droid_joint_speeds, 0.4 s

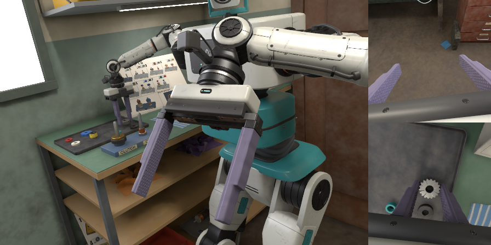R joints 70 123 -90 96 -81 72 -125, 150 -665 30, 0 0 -100, -99 -11 0, 45. L joints 83 67 -68 131 -127 93 -106, 511 318 211, 69 20 -69, 29 -96 0, 128. Torso joints 323. Base. Camera 687 615 429, -53 -78 -31, -79 59 -14

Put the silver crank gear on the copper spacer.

[-0.03, 0.16, 0.49, 0.18, 0.08, 0.44, 0.13, 0.70, 0.00, 0.00, 0.00, 0.00, 0.00, 0.00, 0.00, 0.00, -0.001, 0.000, 0.000, 0.000]
